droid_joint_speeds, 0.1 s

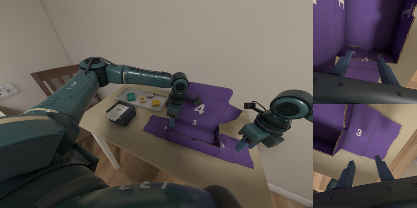R joints 101 41 -104 106 96 -81 22, 439 -155 95, 0 1 -100, 68 -74 -1, 45. L joints 94 36 -99 102 91 -82 -22, 454 131 76, 1 -1 -100, -100 -3 -1, 59. Torso joints 330. Base. Camera 103 41 469, 68 37 -64, 48 -88 0

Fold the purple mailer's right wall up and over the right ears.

[-0.08, 0.27, -0.07, -0.19, -0.12, 0.04, 0.54, 0.59, 0.00, 0.00, 0.00, 0.00, 0.00, 0.00, 0.00, 0.47, 0.000, 0.000, 0.000, 0.00]
